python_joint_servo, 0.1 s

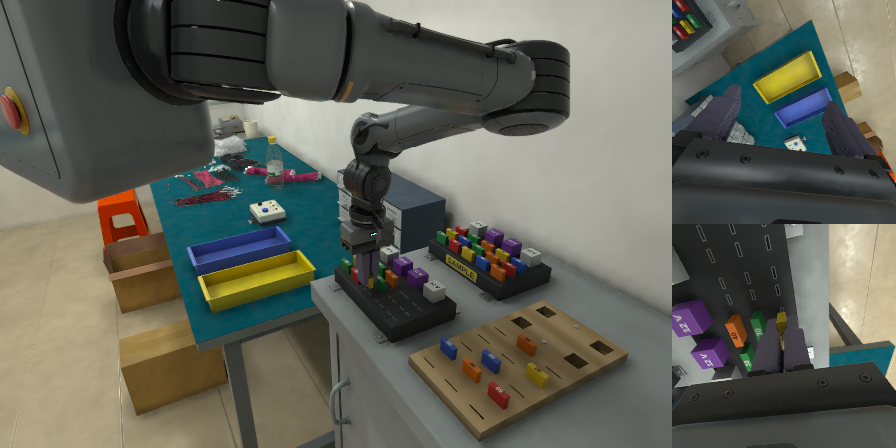R joints 77 36 -108 111 -69 -19 98, 372 -160 77, 0 0 -100, -91 42 0, 9. L joints 149 41 -121 139 -65 36 -152, 320 184 415, 0 0 -100, -42 91 0, 94. Torso joints 724. Base. Camera -226 -577 550, 69 57 -44, 62 -78 -3
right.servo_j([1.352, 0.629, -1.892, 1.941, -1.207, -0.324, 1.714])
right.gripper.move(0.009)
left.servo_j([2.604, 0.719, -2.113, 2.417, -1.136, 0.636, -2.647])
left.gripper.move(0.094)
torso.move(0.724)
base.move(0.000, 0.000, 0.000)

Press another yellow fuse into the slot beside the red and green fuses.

right.servo_j([1.345, 0.627, -1.894, 1.932, -1.200, -0.329, 1.708])
right.gripper.move(0.000)
